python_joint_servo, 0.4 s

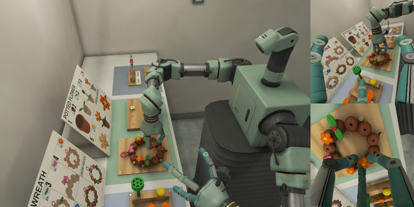R joints 90 12 -84 93 131 -119 -3, 479 7 93, 0 -1 -100, -57 82 -1, 23, tips 0 -18 146, 17 10 146, -18 10 146. L joints 12 52 31 124 -86 80 -125, 407 291 294, 52 -85 -7, -82 -52 23, 142, tips 0 82 147, 71 -41 147, -71 -41 147. Torso joints 252. Base. Camera 515 683 871, -6 -77 -63, -100 9 -1
right.servo_j([1.575, 0.204, -1.465, 1.623, 2.278, -2.074, -0.059])
right.gripper.move(0.023)
right.move_thumb(0.000, -0.018, 0.146)
right.move_index(0.017, 0.010, 0.146)
right.move_middle(-0.018, 0.010, 0.146)
left.servo_j([0.208, 0.903, 0.540, 2.159, -1.496, 1.399, -2.177])
left.gripper.move(0.142)
left.move_thumb(0.000, 0.082, 0.147)
left.move_index(0.071, -0.041, 0.147)
left.move_middle(-0.071, -0.041, 0.147)
torso.move(0.252)
base.move(0.000, 0.000, 0.000)

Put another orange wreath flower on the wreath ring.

right.servo_j([1.574, 0.111, -1.502, 1.556, 2.238, -2.008, 0.076])
right.gripper.move(0.008)
right.move_thumb(0.000, -0.014, 0.144)
right.move_index(0.010, 0.007, 0.144)
right.move_middle(-0.012, 0.007, 0.143)
left.servo_j([0.210, 0.903, 0.538, 2.160, -1.497, 1.398, -2.174])
